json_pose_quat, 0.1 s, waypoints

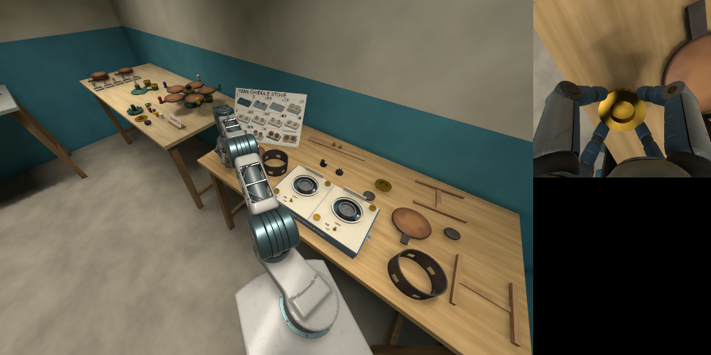R 760 83 58, 1 1 -100, -58 -81 -1, 67, tips 0 -42 156, 43 0 157, 0 44 157, -43 0 157. Base. Head -19 48. Camera 16 137 716, 63 -22 -74, -32 -95 0
{"arm": {"position": [0.760, 0.083, 0.058], "rotation": [0.004, -0.952, 0.307, -0.005], "gripper": 0.067, "thumb": [0.000, -0.042, 0.156], "index": [0.043, 0.000, 0.157], "middle": [0.000, 0.044, 0.157], "ring": [-0.043, 0.000, 0.157]}, "base": [0.000, 0.000, 0.000], "head": [-0.330, 0.835]}

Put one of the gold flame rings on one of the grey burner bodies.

{"arm": {"position": [0.743, 0.065, 0.083], "rotation": [0.004, -0.950, 0.313, -0.009], "gripper": 0.052, "thumb": [0.000, -0.031, 0.153], "index": [0.024, 0.000, 0.152], "middle": [0.000, 0.024, 0.152], "ring": [-0.024, 0.000, 0.151]}, "base": [0.000, 0.000, 0.001], "head": [-0.347, 0.833]}
